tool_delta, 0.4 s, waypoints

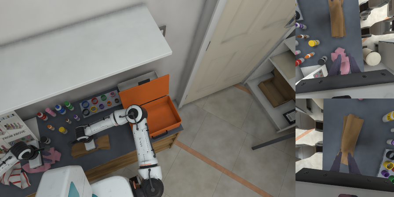R -330 1203 232, 0 100 0, -36 0 93, 24. L -563 1130 137, 0 100 0, 37 0 -93, 29. Base. Camera 1281, 0 91 40, 100 1 0

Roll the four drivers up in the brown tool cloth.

R478487507500500500499 L556510547501501501492 B500500500
